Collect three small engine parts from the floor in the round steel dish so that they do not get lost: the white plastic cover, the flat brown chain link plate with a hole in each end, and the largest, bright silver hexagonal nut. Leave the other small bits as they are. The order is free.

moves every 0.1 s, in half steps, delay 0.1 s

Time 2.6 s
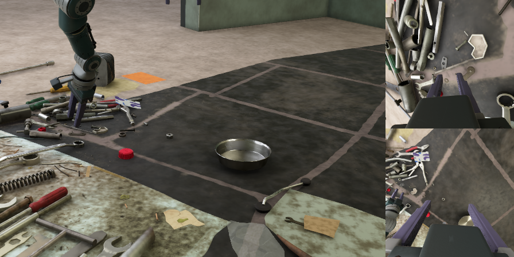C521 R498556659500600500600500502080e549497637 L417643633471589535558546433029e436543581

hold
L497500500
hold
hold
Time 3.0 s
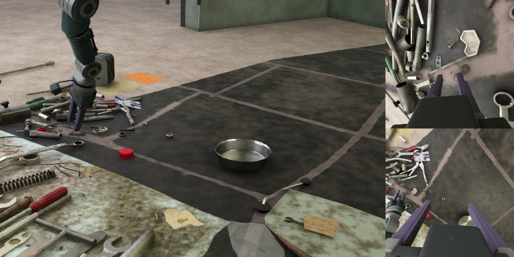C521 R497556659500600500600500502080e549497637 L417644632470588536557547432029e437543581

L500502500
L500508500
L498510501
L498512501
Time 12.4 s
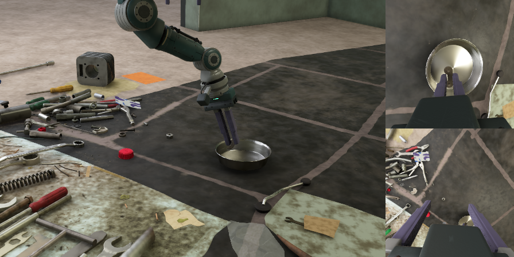C521 R497556659500600500600500502080e549497637 L534638587531595499590470468012e475547570

L500534500
L502518499
hold
hold
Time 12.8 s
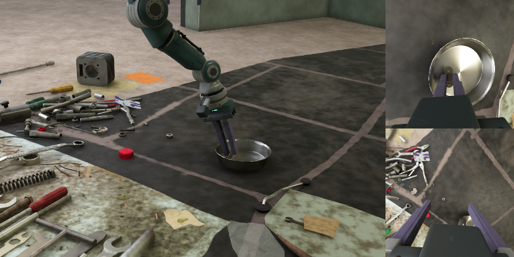C521 R498556659500600500600500502080e549497637 L534644587531595499590470468012e479547574

hold
L499500498
hold
L500500500500500500510
L500500500500500500509
hold
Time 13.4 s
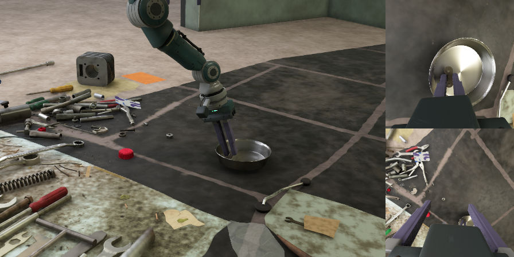C521 R498556659500600500600500502080e549497637 L534644587531595499590470468012e479547573

hold
hold
hold
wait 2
L491492502
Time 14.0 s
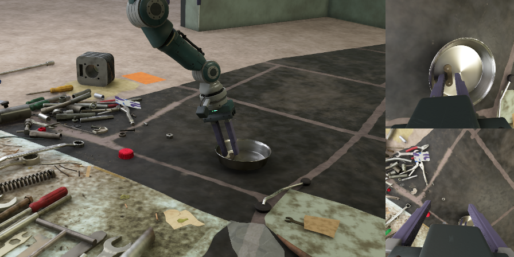C521 R498556659500600500600500502080e549497637 L534644587531595499590470468021e479547573

L481484502
L470488503
L461494505
L458500507
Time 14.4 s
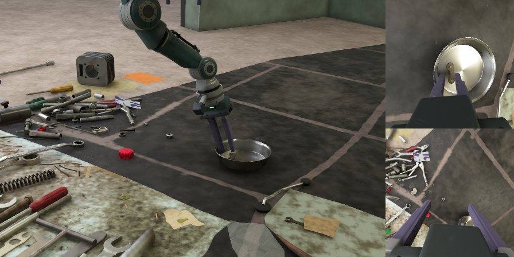C521 R498556659500600500600500502080e549497637 L530642587531595499590470468021e472548570

L455502510
L456504509e466504506
L462504507
L475504504
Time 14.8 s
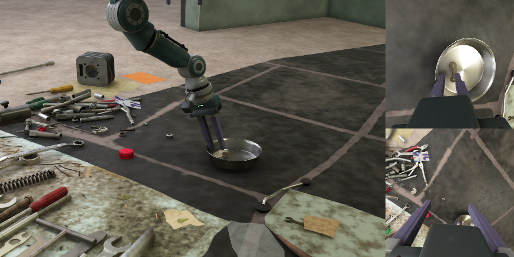C521 R498556659500600500600500502080e549497637 L523641589532595499590469468021e465549570

hold
hold
hold
L496476501501500502511
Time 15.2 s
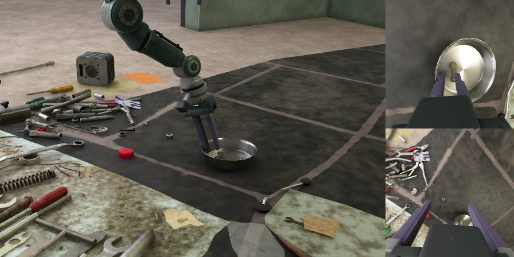C521 R498556659500600500600500502080e549497637 L521641589532595499590470468021e464549570

L491452505
L472446526501492507500
L455460553501484512500
L442478575501478514500
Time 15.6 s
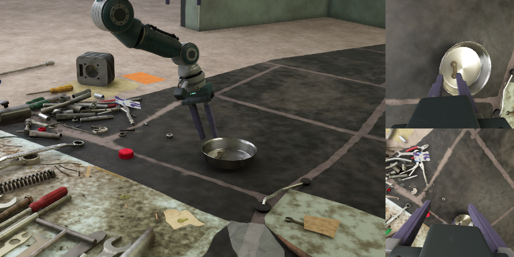C521 R497556658500600500600500502080e549497637 L516632594527596501593474473032e458548567

L436492585502476516500
L432500588501474517500
L431502587502472519500
L434510581503472518500
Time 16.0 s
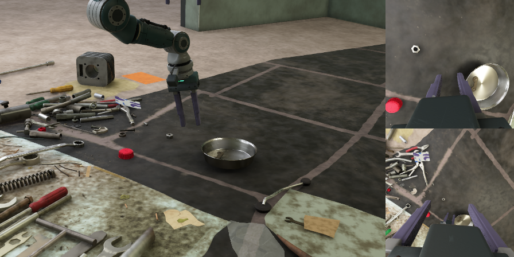C521 R498556659500600500600500502080e549497637 L502631611515599505598485490032e456549573

L439520578503474518500
L451536561502478516500
L464548545501480514500
L480550526500484510500
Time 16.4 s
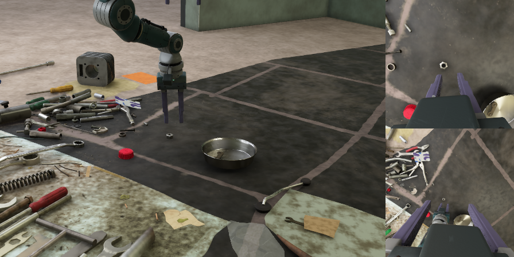C521 R497556659500600500600500502080e549497637 L492638624503600508600497506032e461549582

L488542514501488507500
L494524505
hold
L500500500
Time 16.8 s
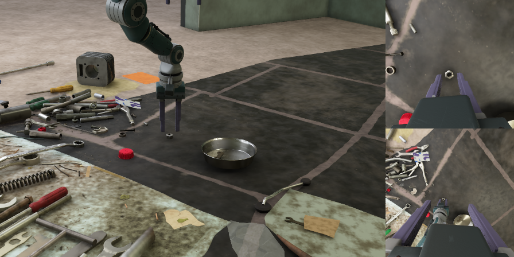C521 R498556659500600500600500502080e549497637 L490644626499600508599500512032e465548587

L500500500501500502500
hold
hold
hold
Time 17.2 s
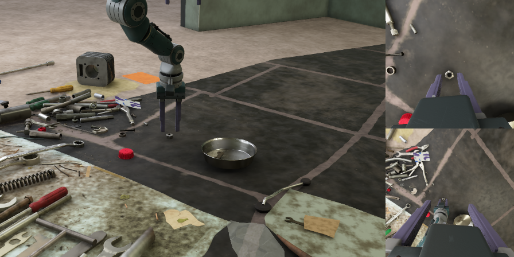C521 R498556659500600500600500502080e549497637 L490644626499600509599500512032e465548587

L499512498
L498524497
L499524498
L500518500
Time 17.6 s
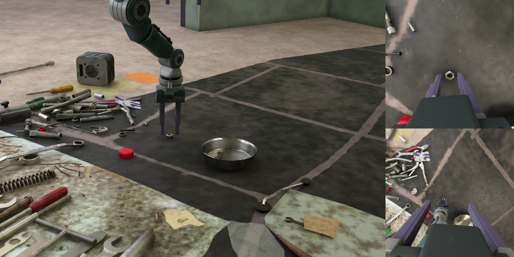C521 R497556659500600500600500502080e549497637 L490647626499600509599500512032e468548589

L500510500
L500504500
hold
hold
hold
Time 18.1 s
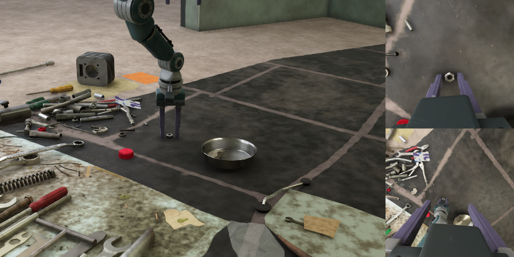C521 R497556659500600500600500502080e549497637 L490649626499600509599500512032e469547591

L500500500500500500468
hold
hold
hold
hold
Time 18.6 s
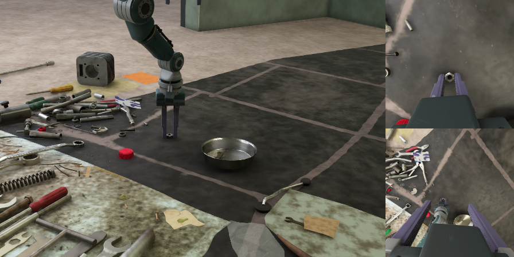C521 R498556659500600500600500502080e549497637 L490649626499600509599500512019e469547591

hold
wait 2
L503476498499494496500
L507452492498488494500
L516430478497484490500
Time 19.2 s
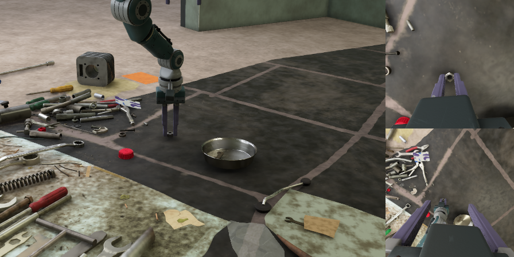C521 R498556659500600500600500502080e549497637 L491644625501600508599498515018e465548586

L527424464497482490500
L547438446496478488500e482502438
L561466432496478488500
L571486422496478485500
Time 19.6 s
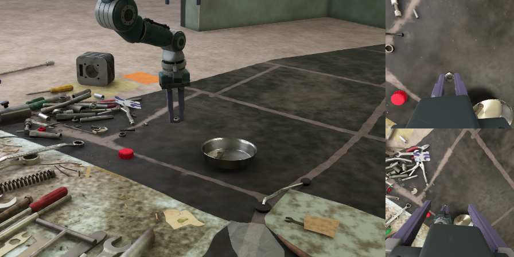C521 R497556659500600500600500502080e549497637 L499632616507599507595491529018e461549573

L573496418496478485500
L570500418497478487500
L570500421497478487500
L568500422495478486500
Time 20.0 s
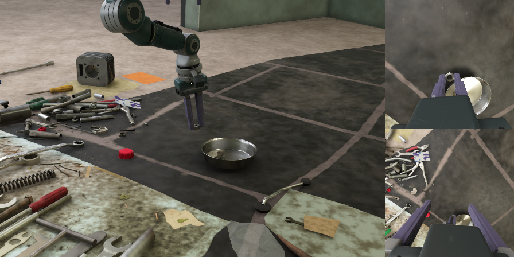C521 R498556659500600500600500502080e549497637 L513632599516598507588483544018e468547561

L566500426495480486500
L561500432496482488500
L552502440497484490500
L539512455498486491500
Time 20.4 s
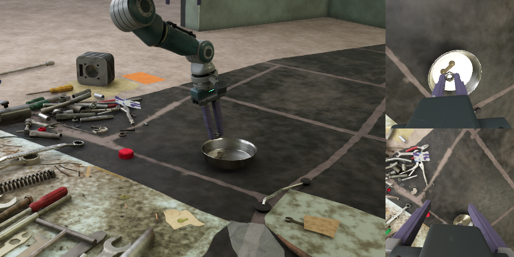C521 R498556659500600500600500502080e549497637 L526632585523597506580477556018e474543553

L525520470498490494500
L512516486
hold
L500500500
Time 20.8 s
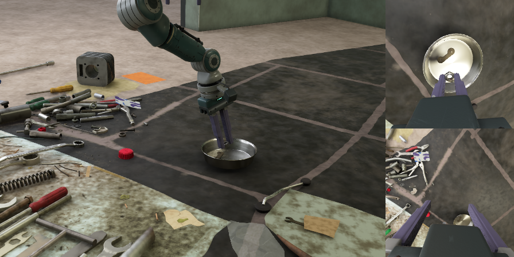C521 R498556659500600500600500502080e549497637 L529635581526596507576475560018e477543553

hold
hold
hold
hold
L500500503e487506510
